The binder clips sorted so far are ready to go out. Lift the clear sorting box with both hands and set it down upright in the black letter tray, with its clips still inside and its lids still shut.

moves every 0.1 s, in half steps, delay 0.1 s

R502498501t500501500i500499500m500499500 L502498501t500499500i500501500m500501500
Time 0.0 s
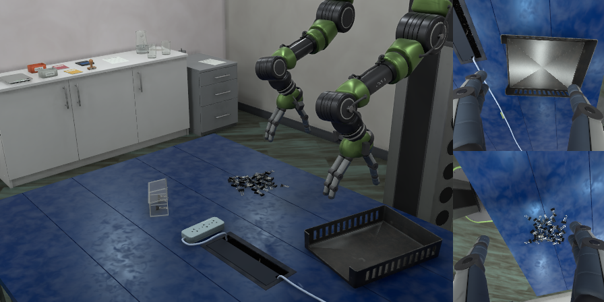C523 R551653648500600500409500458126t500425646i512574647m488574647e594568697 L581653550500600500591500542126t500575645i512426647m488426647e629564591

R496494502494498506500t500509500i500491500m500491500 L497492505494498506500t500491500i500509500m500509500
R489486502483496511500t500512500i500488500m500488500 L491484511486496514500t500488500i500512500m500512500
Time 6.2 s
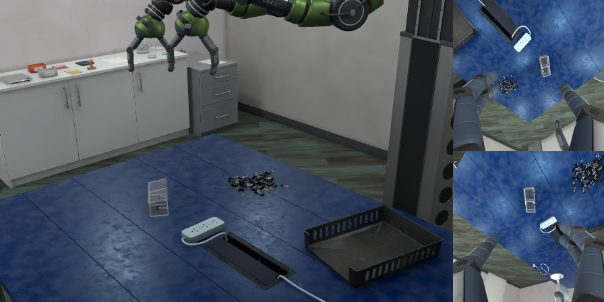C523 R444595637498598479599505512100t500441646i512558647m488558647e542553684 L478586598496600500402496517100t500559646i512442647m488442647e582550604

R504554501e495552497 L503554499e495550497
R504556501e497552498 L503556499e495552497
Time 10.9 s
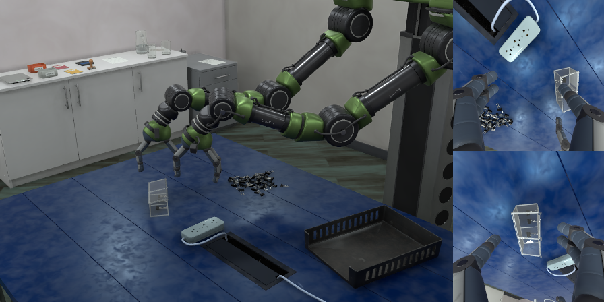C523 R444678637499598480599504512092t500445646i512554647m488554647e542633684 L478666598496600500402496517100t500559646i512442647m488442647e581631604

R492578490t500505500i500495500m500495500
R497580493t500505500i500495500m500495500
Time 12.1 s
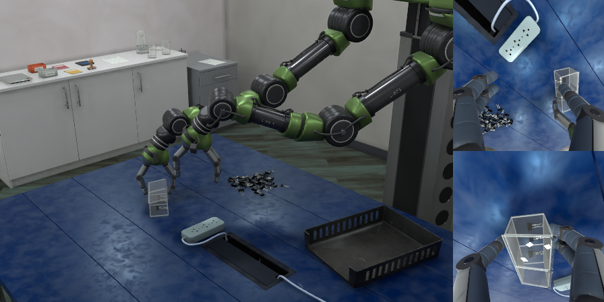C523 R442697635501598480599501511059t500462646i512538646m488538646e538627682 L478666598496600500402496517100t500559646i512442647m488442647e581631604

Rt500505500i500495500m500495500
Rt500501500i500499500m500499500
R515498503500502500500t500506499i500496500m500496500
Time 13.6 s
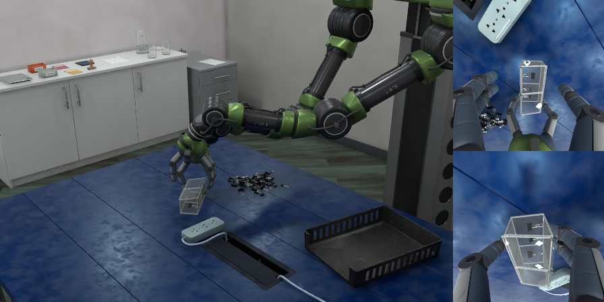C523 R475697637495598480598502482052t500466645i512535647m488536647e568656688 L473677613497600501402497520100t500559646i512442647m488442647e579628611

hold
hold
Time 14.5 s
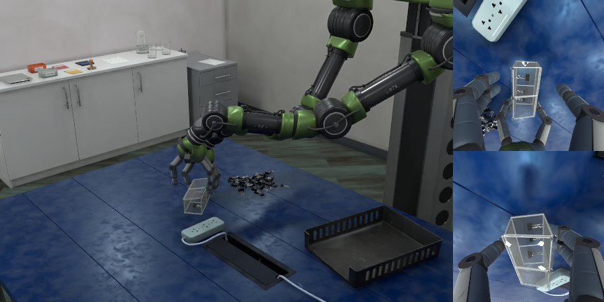C523 R478697638495598481598501480052t500466645i512535647m488535647e571658689 L473681613497600501402497520091t500555646i512447647m488447647e579628611

L503572499t500495500i500505500m500505500
L503562499t500495500i500505500m500505500
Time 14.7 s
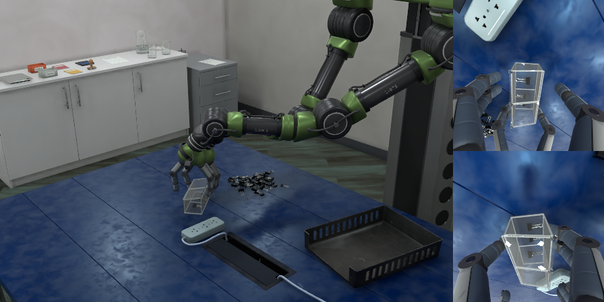C523 R478697638495598481598501480052t500466645i512535647m488535647e571658689 L473687613497600501402497520085t500552646i512449647m488449647e579628611

L503550499502500501500t500495500i500505500m500505500
L503532499t500495500i500505500m500505500
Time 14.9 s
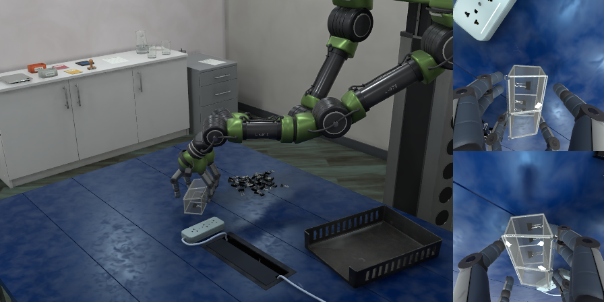C523 R478697638495598481598501480052t500466645i512535647m488535647e571658689 L473692613497600501402497520080t500549646i512452647m488452647e578627611

Lt500495500i500505500m500505500
Lt500495500i500505500m500505500
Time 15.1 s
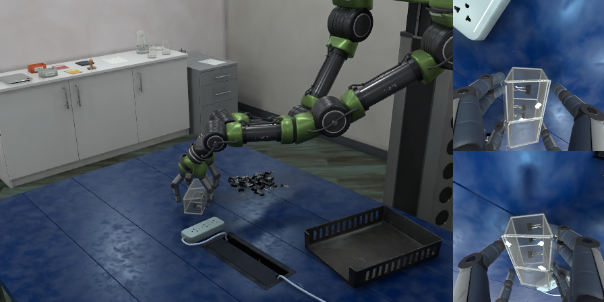C523 R478697638495598481598501480052t500466645i512535647m488535647e571658689 L473696613497600501402497520074t500546646i512455647m488455647e578626611

Lt500495500i500505500m500505500
Lt500495500i500505500m500505500
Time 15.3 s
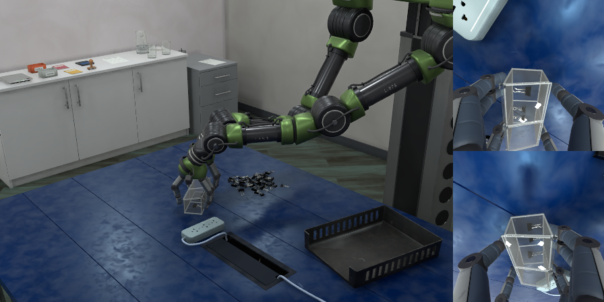C523 R478697638495598481598501480052t500466645i512535647m488535647e571658689 L473697613497600502402497520069t500543646i512458647m488458647e577626611

Lt500495500i500505500m500505500
Lt500495500i500505500m500505500
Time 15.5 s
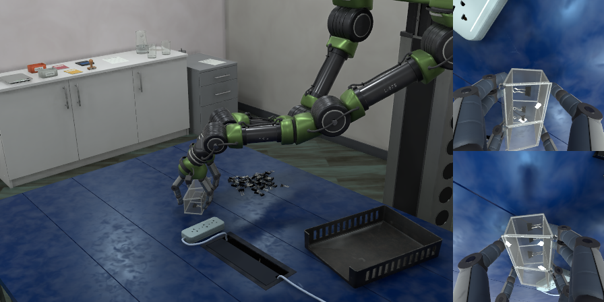C523 R478697638495598481598501480052t500466645i512535647m488535647e571658689 L473697613497600502402497520063t500540646i512460647m488460647e577626611

Lt500495500i500501500m500505500
Lt500495500i500499500m500499500
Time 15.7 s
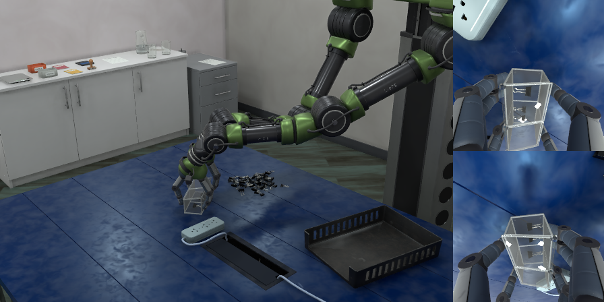C523 R478697638495598481598501480052t500466645i512535647m488535646e571658689 L473697613497600502402497520058t500537646i512462647m488462647e578626611

Lt500495500i500499500m500499500
Lt500498500i500502500m500502500
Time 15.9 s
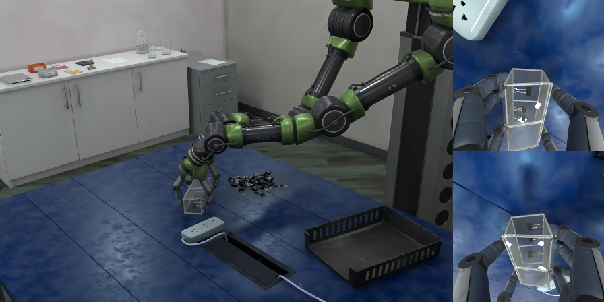C523 R478697638495598481598501480052t500466645i512535647m488535646e571658689 L473697613497600502402497520055t500534646i512461647m488462647e578626611

R502498501 Lt500494499i500508499m500509499
R502494501 L504492501t500489497i500513498m500513498
R503488499 L504486501t500486497i500513498m500514498
R503474499 L503474499t500485496i500513498m500514498
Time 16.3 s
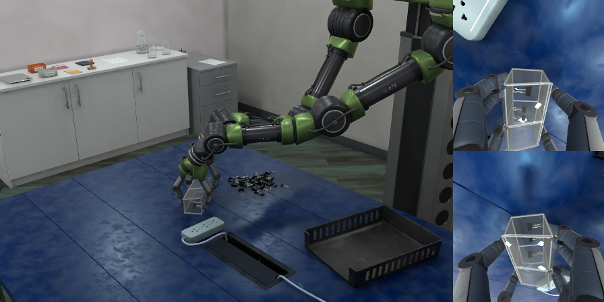C523 R478697638495598481598501480052t500466645i512535647m488535646e571658689 L473697613497600502402497520053t500533645i512463647m488463647e578626611

R503462499 L503462499
R503450499 L503450499
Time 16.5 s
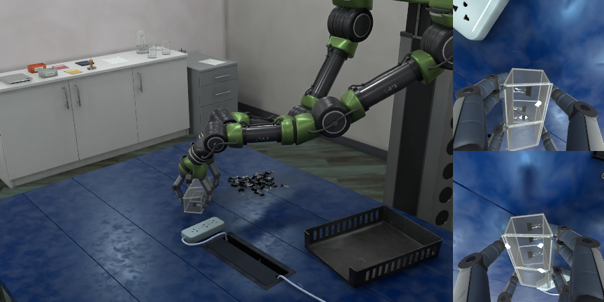C523 R478696638495598481598501480052t500466645i512535647m488535646e571658689 L473695613497600502402497520052t500533645i512463646m488464647e578627611

R503444499 L503442499t500486497
R503446499 L503446499
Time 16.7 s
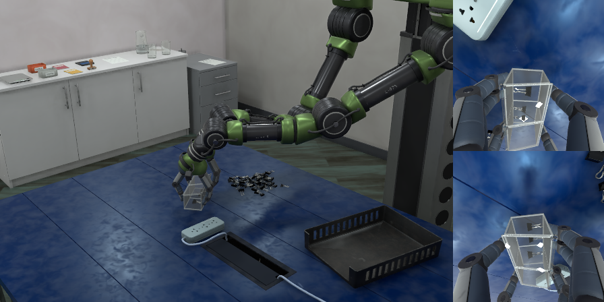C523 R478693638495598481598501480052t500466645i512535647m488535647e570658689 L473692613497600502402497520052t500533645i512463646m488464647e579628611

R503454499 L503454499
R503470499 L504470501
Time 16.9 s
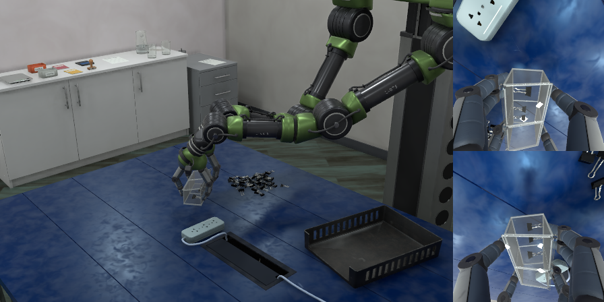C523 R478688638495598481598501480052t500466645i512535647m488535647e570657688 L473688613497600502402497520052t500533645i512463646m488464647e579628611

L503482499
hold
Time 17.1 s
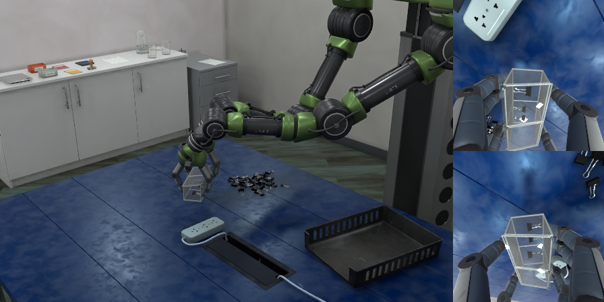C523 R478685638495598481598501480052t500466645i512535647m488535646e569657688 L473685613497600502402497520052t500533645i512463646m488464647e579629611

hold
hold
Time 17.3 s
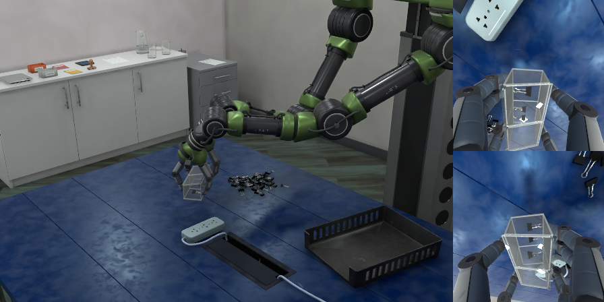C523 R478685638495598481598501480052t500466645i512535647m488535646e569657687 L473684613497600502402497520052t500533645i512463646m488464647e579629611

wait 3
L502496501
hold
hold
R508490484500498500500 L510488485
